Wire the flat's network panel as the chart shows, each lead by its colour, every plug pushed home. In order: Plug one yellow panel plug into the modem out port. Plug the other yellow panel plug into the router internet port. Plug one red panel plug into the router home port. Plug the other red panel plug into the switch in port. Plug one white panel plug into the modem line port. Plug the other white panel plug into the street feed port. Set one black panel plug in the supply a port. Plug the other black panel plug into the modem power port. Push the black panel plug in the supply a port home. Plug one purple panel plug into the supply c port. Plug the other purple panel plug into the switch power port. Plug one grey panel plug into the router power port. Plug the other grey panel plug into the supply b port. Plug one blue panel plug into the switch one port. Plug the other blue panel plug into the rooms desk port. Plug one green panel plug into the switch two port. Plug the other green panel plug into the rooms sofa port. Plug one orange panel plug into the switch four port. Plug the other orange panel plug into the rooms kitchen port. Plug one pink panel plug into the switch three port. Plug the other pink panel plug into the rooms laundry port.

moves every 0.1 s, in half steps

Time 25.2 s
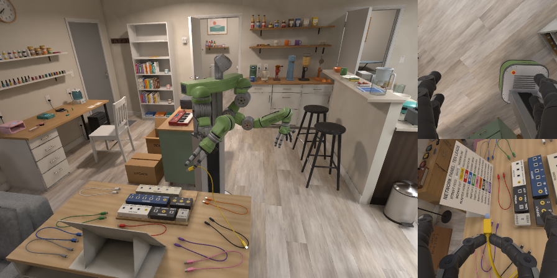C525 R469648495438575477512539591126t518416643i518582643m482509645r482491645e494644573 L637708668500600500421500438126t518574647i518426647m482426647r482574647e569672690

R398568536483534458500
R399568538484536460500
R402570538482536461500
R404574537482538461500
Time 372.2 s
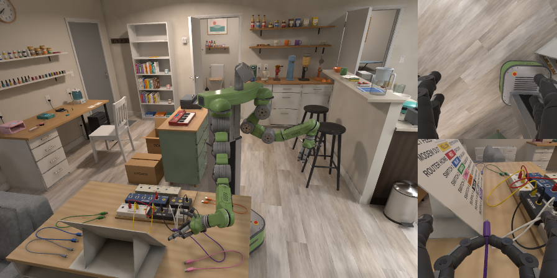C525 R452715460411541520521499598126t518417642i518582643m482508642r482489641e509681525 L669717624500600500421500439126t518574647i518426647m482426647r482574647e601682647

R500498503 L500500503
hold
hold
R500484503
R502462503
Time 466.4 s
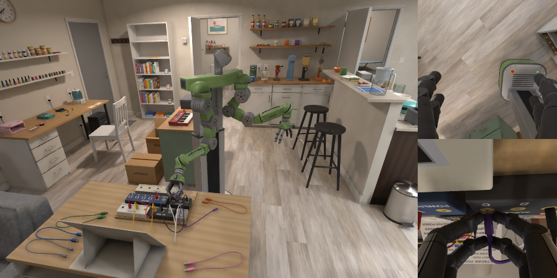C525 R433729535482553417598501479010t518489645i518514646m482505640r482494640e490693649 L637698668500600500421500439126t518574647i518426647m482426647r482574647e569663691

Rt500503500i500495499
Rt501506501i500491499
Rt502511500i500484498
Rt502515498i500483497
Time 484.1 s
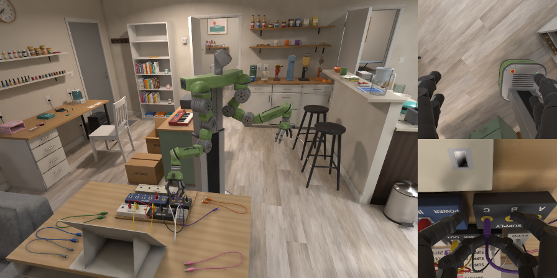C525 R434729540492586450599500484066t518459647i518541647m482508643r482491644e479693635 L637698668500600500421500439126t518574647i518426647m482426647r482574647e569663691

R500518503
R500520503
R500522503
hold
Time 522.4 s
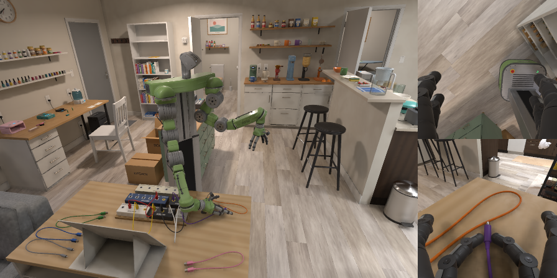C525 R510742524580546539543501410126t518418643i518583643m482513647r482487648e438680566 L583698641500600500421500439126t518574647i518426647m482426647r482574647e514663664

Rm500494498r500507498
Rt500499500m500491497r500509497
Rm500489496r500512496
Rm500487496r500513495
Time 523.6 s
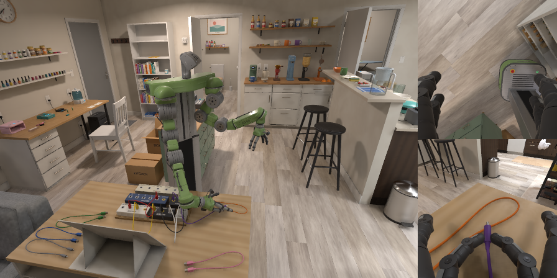C525 R510735524580546538543501410126t518417643i518583643m482511647r482489647e437679569 L583698641500600500421500439126t518574647i518426647m482426647r482574647e514663664

R498444501
R500450503
R500468503
hold
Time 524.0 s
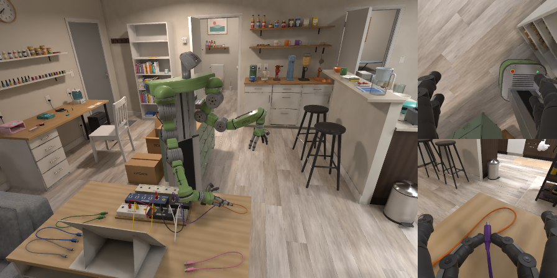C525 R510725524580546538543500410126t518417643i518583643m482511647r482489647e436678571 L583698641500600500421500439126t518574647i518426647m482426647r482574647e514663664

hold
hold
R498494501 L498494501
R498480501e500498503 L498480501e500480500
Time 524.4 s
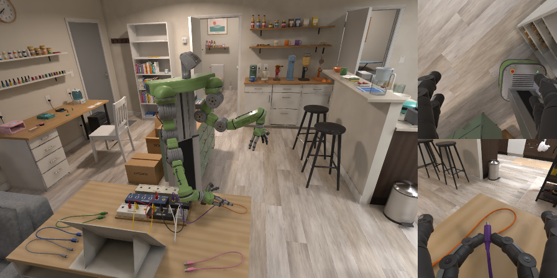C525 R510725524580546539543501410126t518417643i518583643m482511647r482489647e436677571 L583698641500600500421500439126t518574647i518426647m482426647r482574647e514663664

R498464501e500484503 L498464501e502466499
R498456501e500468500 L500456503e502460499
R498460501e502460499 L500462503e502462499
R498466501e500460497 L498466501e500466500
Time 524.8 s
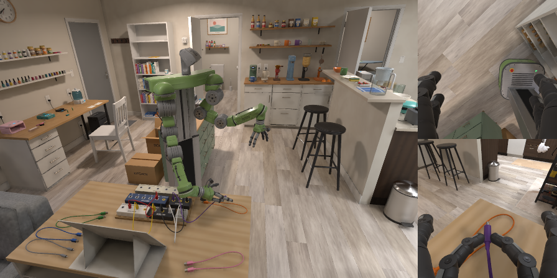C525 R510717524580546539543501410126t518417643i518583643m482511647r482489647e436672572 L583691641500600500421500439126t518574647i518426647m482426647r482574647e514655664

R498476501e502464496 L498476501e499474498
Le498488501
hold
hold
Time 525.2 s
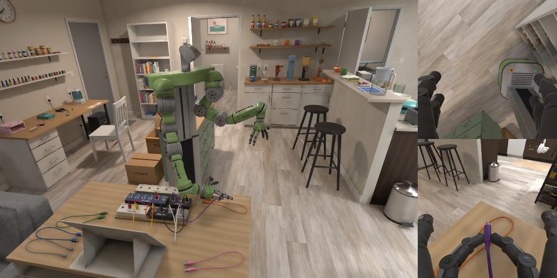C525 R510715524580546539543501410126t518417643i518583643m482511647r482489647e436668571 L583688641500600500421500439126t518574647i518426647m482426647r482574647e514652664

hold
R500498503
R500488503
R498472501
R498450501490496500500
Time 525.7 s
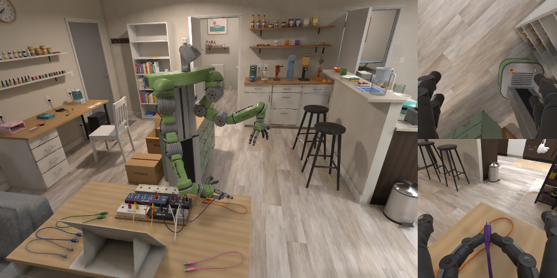C525 R510712524580546539543501410126t518417643i518583643m482511647r482489647e436668572 L583688641500600500421500439126t518574647i518426647m482426647r482574647e514652664

R495432503475486503500
R491418504463478507500
R485408503453470509500
R481408501445466510500
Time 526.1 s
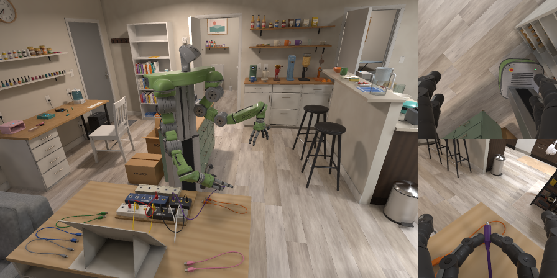C525 R508697524573558536555482419126t518417643i518583643m482511647r482488647e436664574 L583688641500600500421500439126t518574647i518426647m482426647r482574647e514652664

R476414500442464512500
R467424499442466512500
R460432496442466512500
R455442495443464514500
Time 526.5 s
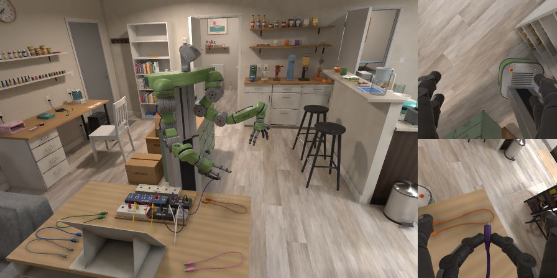C525 R501682523561576524574458447126t518417643i518583643m482511647r482488647e436658576 L583688641500600500421500439126t518574647i518426647m482426647r482574647e514652664

R449450494443464516500
R442458495443464516500
R435468495444464515500e486492532
R426478496446464517500e480496541
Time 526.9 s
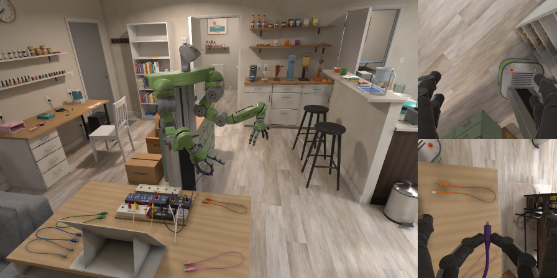C525 R490673521549587504587452486126t518417643i518583643m482511647r482488647e435656581 L583688641500600500421500439126t518574647i518426647m482426647r482574647e514652664

R419486497444464518500e476506552
R410496501445464520500e472524557 Le500500500
R401506502445464520500e469540564 Le500496500
R391520509448464520500
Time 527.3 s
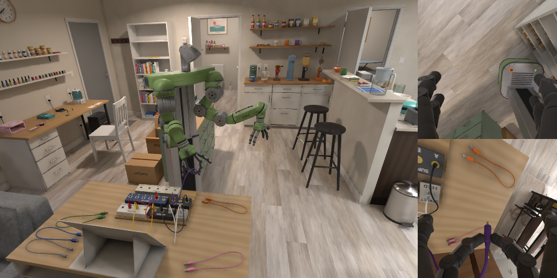C525 R472672520540590480590466525126t518417643i518583643m482511647r482488647e429661592 L582688641500600500421500439126t518574647i518426647m482426647r482574647e514652664

R383532515451466521500
R379544523458468520500
R382552531464470518500
R386560537473472517500
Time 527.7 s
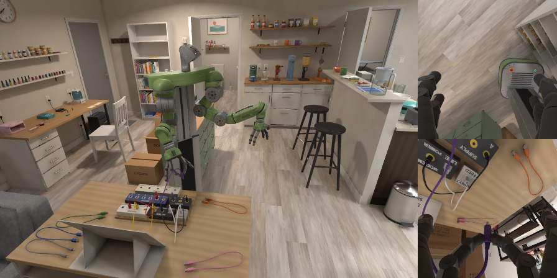C525 R448679523536585461584489553126t518417643i518583643m482511647r482488647e424673609 L582688641500600500421500439126t518574647i518426647m482426647r482574647e514651664

R393566542480476514500
R399572548487478512500
R404578551493478510500
R412584553499478508500
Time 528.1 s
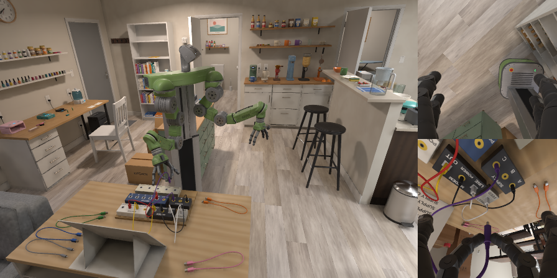C525 R427693532536583458574502567126t518417643i518583643m482511647r482488647e430678622 L582688641500600500421500439126t518574647i518426647m482426647r482574647e514651664

R421592551503480505500
R438598544507482503500
R461600531507486500500
R479594515504492499500
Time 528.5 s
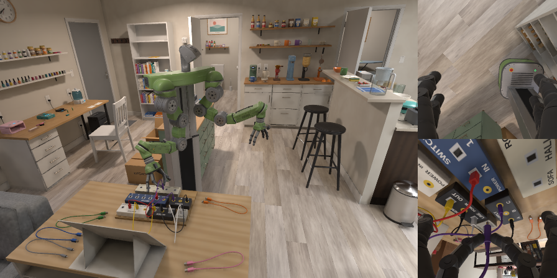C525 R415713541540585465564502576126t518417643i518583643m482511647r482488647e435680622 L583688641500600500421500439126t518574647i518426647m482426647r482574647e514651664

R492580506
R498562504501500502500
R500546503
R498528501
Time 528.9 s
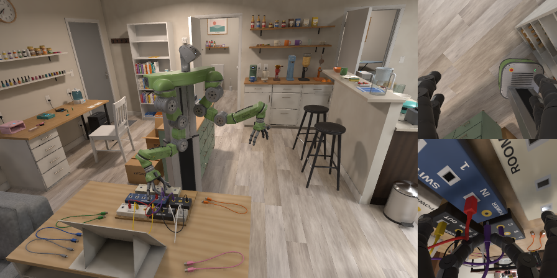C525 R414726542540585466563501578126t518417643i518583643m482511647r482488647e436682623 L582688641500600500421500439126t518574647i518426647m482426647r482574647e514651664

R498512501
hold
hold
hold
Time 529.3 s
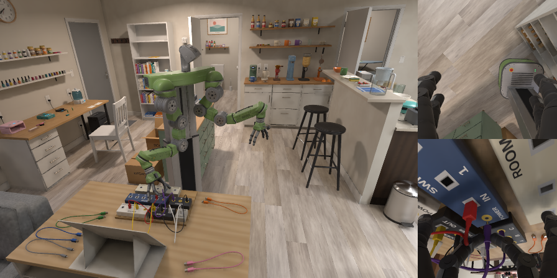C525 R414728542540585466563501577126t518417643i518583643m482511647r482488647e436682623 L583688641500600500421500439126t518574647i518426647m482426647r482574647e514651664

hold
hold
hold
R498504501497500500500
R497506500494500499500
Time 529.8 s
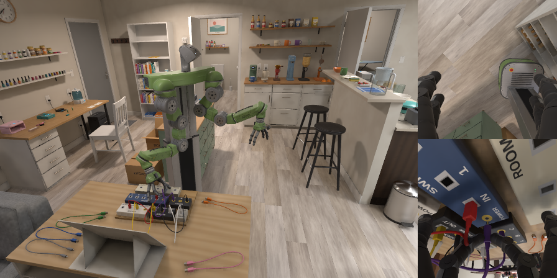C525 R414728542540585465563502577126t518417643i518583643m482511647r482488647e436682623 L583688641500600500421500439126t518574647i518426647m482426647r482574647e514651664

R497508500494500499500
R498508501
R498508501
R500508500
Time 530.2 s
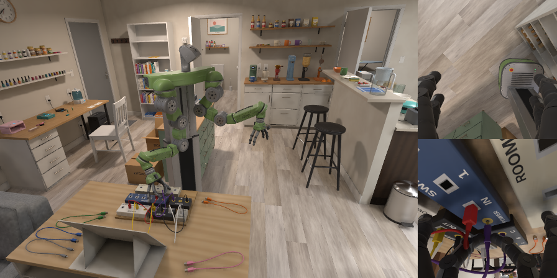C525 R413730542540584464563503577126t518417643i518583643m482511647r482489647e437682623 L583688641500600500421500439126t518574647i518426647m482426647r482574647e514651664

hold
hold
R498502501
hold
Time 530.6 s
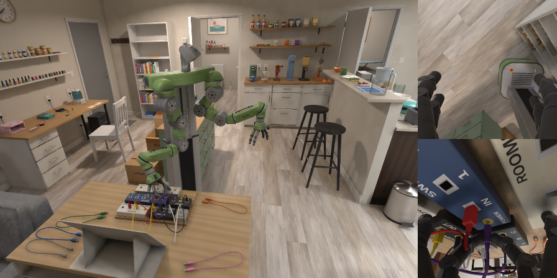C525 R414730542540584464563503577126t518417643i518583643m482511647r482488647e437682623 L583688641500600500421500439126t518574647i518426647m482426647r482574647e514651664

hold
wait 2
R498506501
R498508501
R500510503
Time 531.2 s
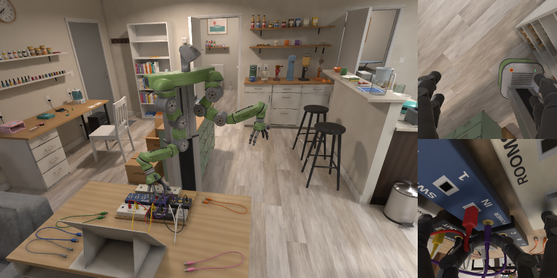C525 R413731542540584463563503577126t518417643i518583643m482511647r482488647e437682623 L583688641500600500421500439126t518574647i518426647m482426647r482574647e514651664

R501512502m500499499r500503499
R501512502m500498499r500504498
R500512500m500496498r500506497
Ri500498501m500494498r500507497
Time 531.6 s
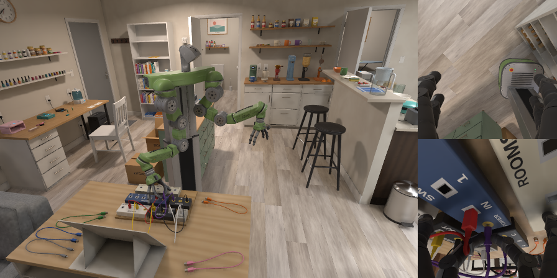C525 R413732542540584464563503577126t518417643i518584642m482512647r482489647e437682623 L583688642500600500421500439126t518574647i518426647m482426647r482574647e514651664

R500510503500500500500i500497501m500492497r500508497
Ri500495502m500490497r500508497
R501508502
Ri500498501m500506500r500492500
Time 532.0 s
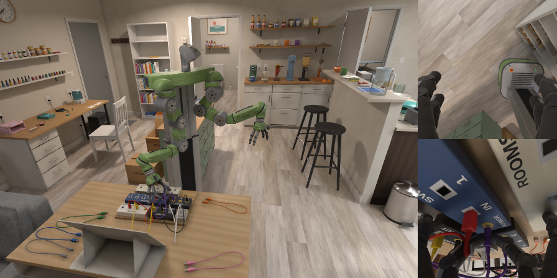C525 R413732542541584464564502577126t518417643i518584642m482511647r482489646e437683623 L583688642500600500421500439126t518574647i518426647m482426647r482574647e514651664

Ri500497503m500512500r500487500
Ri500496503m500515499r500485499
Ri500494504m500507500r500493500
Ri500492504m500498501r500502501
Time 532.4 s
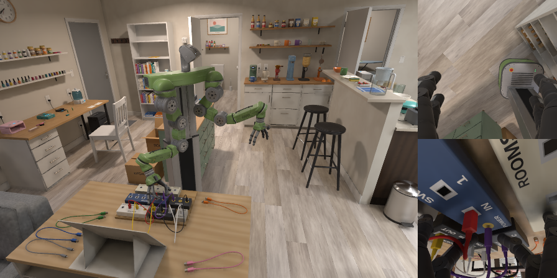C525 R413732541541584465564501577126t518417643i518585642m482523646r482477646e436683622 L582688641500600500421500439126t518574647i518426647m482426647r482574647e514651664

Ri500492503m500494501r500505501
Ri500496501m500494500r500505500
Rt500501500i500498500
Ri500495501
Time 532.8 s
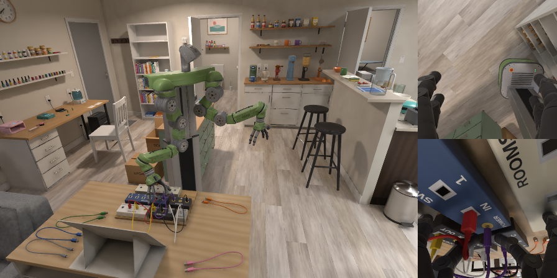C525 R413732542541584465564501577126t518417643i518584642m482517647r482482646e436683622 L583688642500600500421500439126t518574647i518426647m482426647r482574647e514651664

Ri500493502
Ri500491504
Rt500499500i500489506
Ri500488508
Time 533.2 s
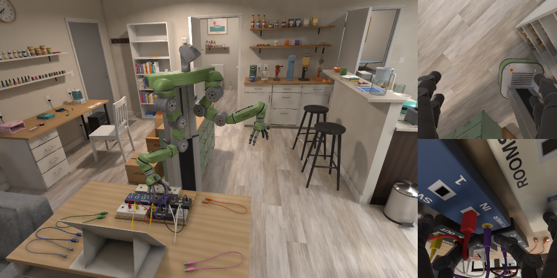C525 R413732542541584465564501577126t518417643i518584641m482517647r482482646e436683623 L583688642500600500421500439126t518574647i518426647m482426647r482574647e514651664

Ri500489507
R500500500497500502500i500488507
R502494499500500503500i500487507
R503490498501500504500i500487505
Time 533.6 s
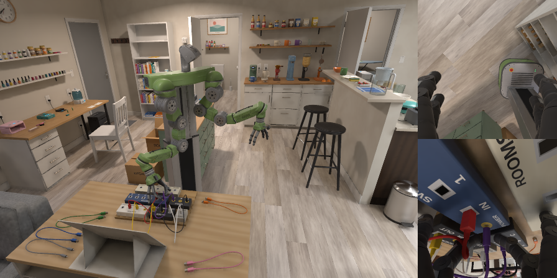C525 R414732542541585466563500577126t518417643i518579646m482517647r482482646e436683622 L583688641500600500421500439126t518574647i518426647m482426647r482574647e514651664

R500486497501500504500i500497500
R499484498i500511493
R500486500501500502500i500513492
R501490502i500507496m500501500
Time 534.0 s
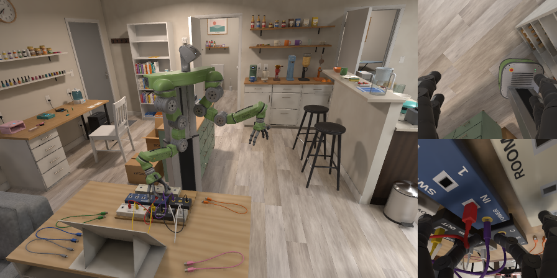C525 R414729541539586467563501577126t518417643i518582643m482517647r482482646e436682623 L583688641500600500421500439126t518574647i518426647m482426647r482574647e514651664

R500494500
R500498500500500500500i500499501
hold
hold
R499498498
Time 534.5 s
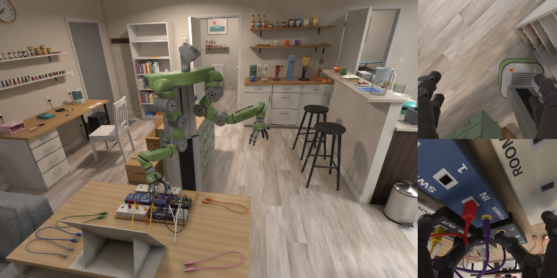C525 R414728541539586468563500577126t518417643i518583642m482518647r482482646e435682623 L582688641500600500421500439126t518574647i518426647m482426647r482574647e514651664

hold
hold
R497500500
hold
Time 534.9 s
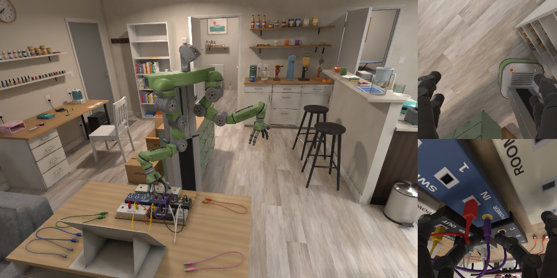C525 R414728541539586468563500577126t518417643i518582643m482518647r482482646e435682622 L582688641500600500421500439126t518574647i518426647m482426647r482574647e514651664

hold
Rm500492499r500510500
Rm500487497r500513498
hold
Rm500492498r500507498
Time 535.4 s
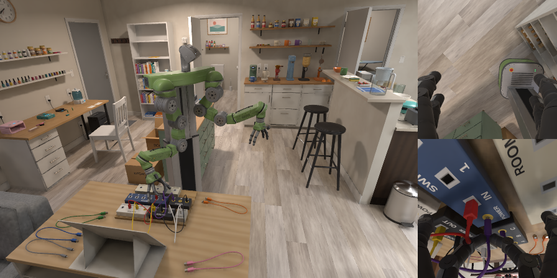C525 R414728541539586468563500577126t518417643i518582643m482510646r482491646e435682622 L582688641500600500421500439126t518574647i518426647m482426647r482574647e514651664

Rm500488496r500510496
Rm500484494r500514494
Rm500480492r500518492
Rm500478489r500522489
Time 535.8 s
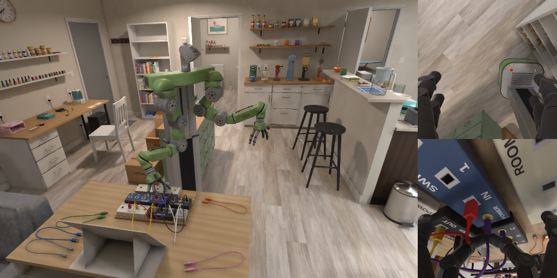C525 R414728541539586468563500577126t518417643i518582643m482508646r482491646e435682622 L583688641500600500421500439126t518574647i518426647m482426647r482574647e514651664

Rm500476487r500524487
Rm500475485r500525485
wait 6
Rm500488491r500515490
Rm500487491
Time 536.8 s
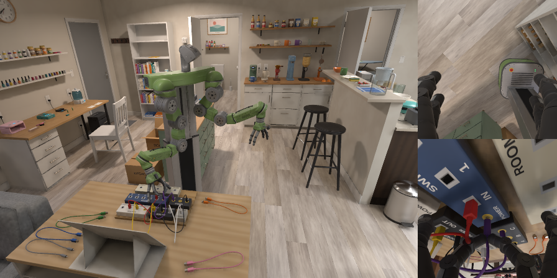C525 R414728541539586468563500577126t518417643i518582643m482508646r482491646e435682622 L583688641500600500421500439126t518574647i518426647m482426647r482574647e514651664

Rm500487492r500515491
Rr500514492
Rm500487492
hold
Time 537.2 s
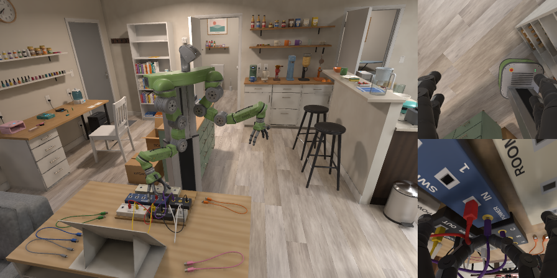C525 R414728541539586468563500577126t518417643i518582643m482509644r482491644e435682622 L582688641500600500421500439126t518574647i518426647m482426647r482574647e514651664

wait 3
R498498501
hold
R498496501
hold
hold
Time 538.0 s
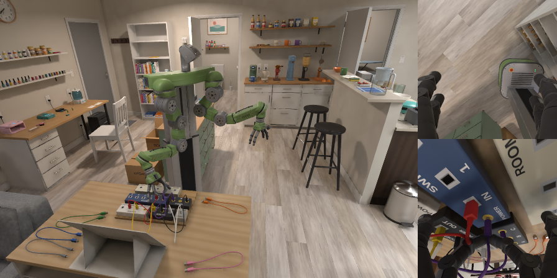C525 R414728541539586468563500577126t518417643i518582643m482509644r482492644e435682622 L582688641500600500421500439126t518574647i518426647m482426647r482574647e514651664

hold
R500500503
R500506503
R500508503
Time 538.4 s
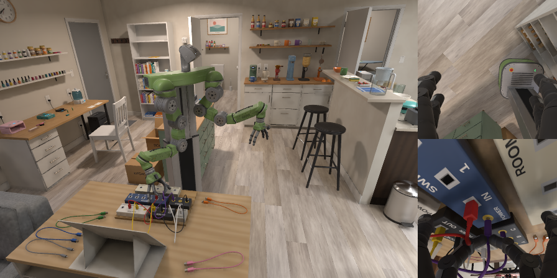C525 R414729541539586467563501577126t518417643i518582643m482509643r482492643e435682622 L583688641500600500421500439126t518574647i518426647m482426647r482574647e514651664

R500512503
R500516503
R497518502
R498518504
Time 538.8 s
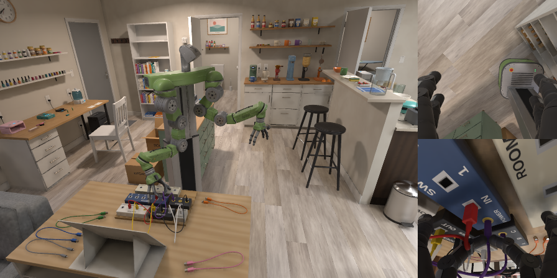C525 R414730541539586467563501577126t518417643i518582643m482509643r482492643e435682622 L583688642500600500421500439126t518574647i518426647m482426647r482574647e514651664

R500518503m500487493r500514492
hold
hold
hold
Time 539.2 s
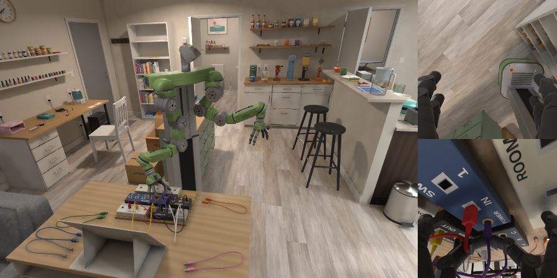C525 R414731541539586466563501577126t518417643i518582643m482510642r482492642e435683622 L583688642500600500421500439126t518574647i518426647m482426647r482574647e514651664

R500516500r500513493
R503520500
R503524500
R503526500
hold
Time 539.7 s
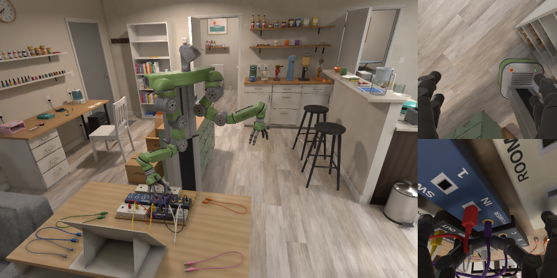C525 R414731541540585466563502577126t518417643i518582643m482510641r482491641e435683622 L583688642500600500421500439126t518574647i518426647m482426647r482574647e514651664

hold
hold
R503520500
R503514500
R503510500
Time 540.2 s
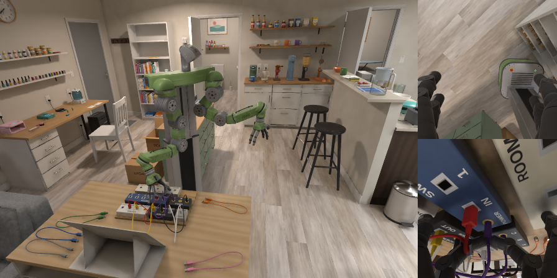C525 R414731541540585466563501577126t518417643i518582643m482510641r482491641e435683622 L583688642500600500421500439126t518574647i518426647m482426647r482574647e514651664

R503506500
hold
hold
hold
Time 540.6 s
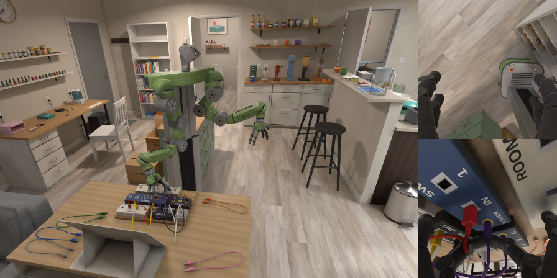C525 R414731541539586467563501577126t518417643i518582643m482509641r482491641e435683623 L582688642500600500421500439126t518574647i518426647m482426647r482574647e514651664

Rm500514499r500484500
Rm500512497r500485499
R500506500m500512497r500485499
Rm500506502r500492502
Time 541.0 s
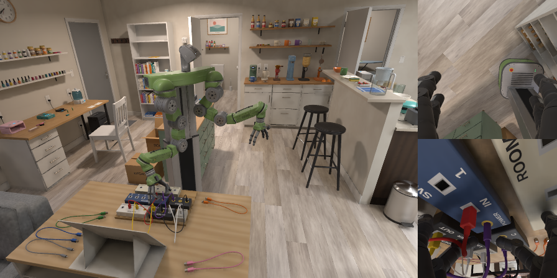C525 R414732541539586468563500577126t518417643i518582643m482520638r482477640e435683623 L583688641500600500421500439126t518574647i518426647m482426647r482574647e514651664

Rm500499505r500501505
Rm500494504r500506504
Rm500496504r500506503
Rm500498504r500504502
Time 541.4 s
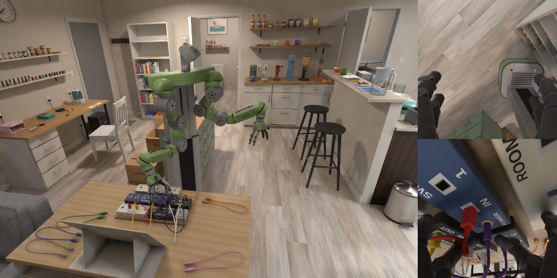C525 R414732541539586468563500577126t518417643i518582643m482518644r482480645e435683623 L583688641500600500421500439126t518574647i518426647m482426647r482574647e514651664

hold
hold
hold
hold
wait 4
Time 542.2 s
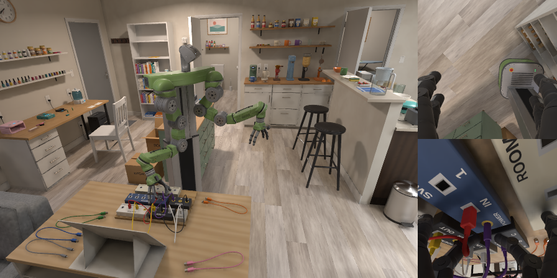C525 R414732541539586468563500577126t518417643i518582643m482518647r482481646e435683623 L582688641500600500421500439126t518574647i518426647m482426647r482574647e514651664

R490480510
R478456518
R468430528
R463414534
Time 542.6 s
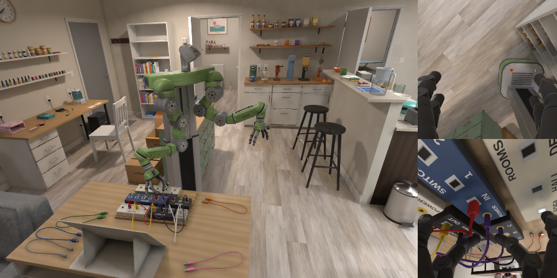C525 R410721545539586467564501577126t518417643i518582643m482518647r482481646e436681621 L583688641500600500421500439126t518574647i518426647m482426647r482574647e514651664

R460404534
R464402528
R477408516
R492416506
